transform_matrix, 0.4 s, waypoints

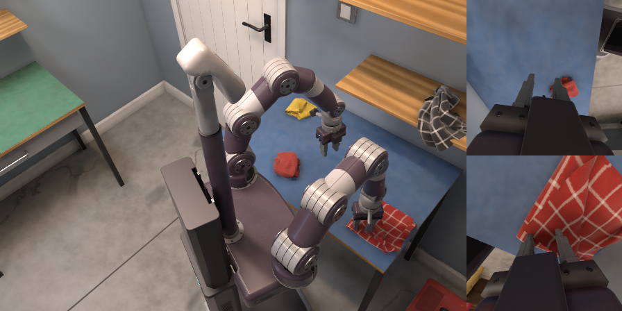R 417 -83 784, 2 1 -100, 90 -43 2, 45. L 425 171 940, 4 -2 -100, -100 0 -4, 40. Base. Camera -210 -591 2066, 21 62 -76, 90 -42 -9
right matrix: 0.428 0.903 0.023 0.417 0.903 -0.429 0.007 -0.083 0.016 0.018 -1.000 0.784; gripper: 0.045
left matrix: -0.003 -0.999 0.040 0.425 -1.000 0.002 -0.024 0.171 0.024 -0.040 -0.999 0.940; gripper: 0.040
base: 0.000 0.000 0.000

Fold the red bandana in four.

right matrix: 0.441 0.898 0.017 0.417 0.897 -0.441 0.014 -0.083 0.020 0.009 -1.000 0.782
left matrix: -0.003 -0.999 0.045 0.425 -1.000 0.002 -0.027 0.171 0.027 -0.045 -0.999 0.941
